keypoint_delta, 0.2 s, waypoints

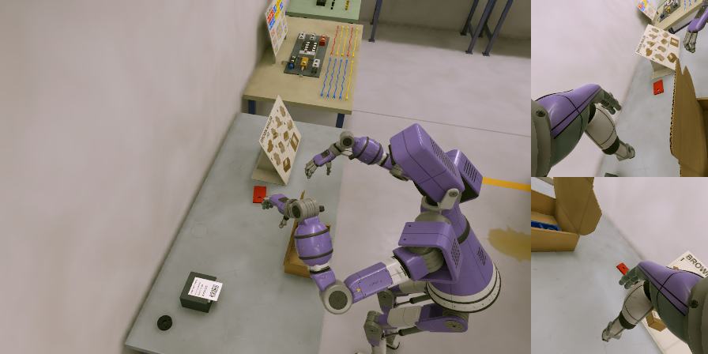R 285 1294 1322, -9 100 0, -96 -9 -28, 89, tips 15 -5 125, 21 99 125, 4 98 125, -13 99 122. L 61 1095 899, -25 96 8, 46 20 -87, 74, tips 15 -2 124, 21 -91 126, 4 -91 126, -13 -92 121. Base. Camera 2202, 1 71 71, 100 -2 0

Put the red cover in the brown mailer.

R500499500495501499504501501t500500500i500500500m500500500r500500500 L470523488514499499508507487i500500500m499500500r500500501 B501500500
